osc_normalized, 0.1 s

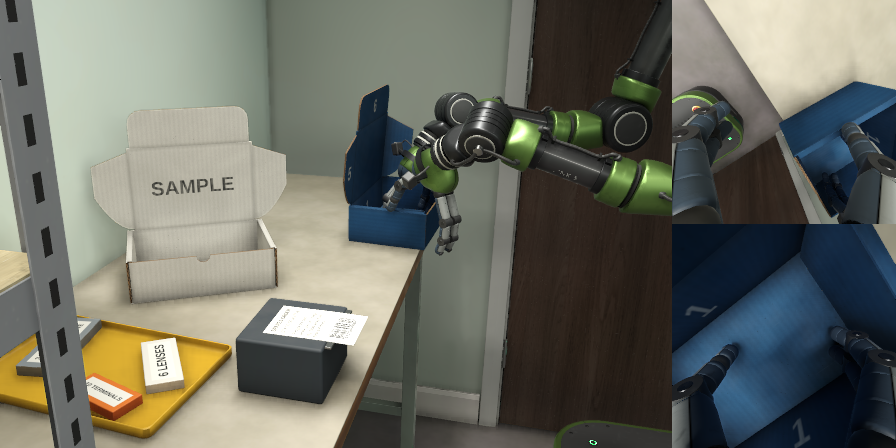R 594 -35 821, 22 -20 -95, -59 -81 3, 101, tips 0 -60 145, 12 58 147, -12 58 146. L 539 152 860, 24 -16 -96, 80 -53 29, 123, tips 0 74 143, 12 -66 147, -12 -66 147. Base. Camera 371 1319 1279, 25 -91 -33, -96 -27 0

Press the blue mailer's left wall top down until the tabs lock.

[0.000, 0.000, 0.000, 0.000, 0.000, 0.000, -0.62, 0.000, 0.000, 0.000, 0.000, 0.000, 0.000, 0.000, 0.000, 0.000, 0.000, 0.000, 0.000, 0.000, 0.000, 0.000, -0.70, 0.000, -0.008, 0.000, 0.000, 0.000, 0.000, 0.000, 0.000, 0.000, 0.000, 0.000, 0.000]
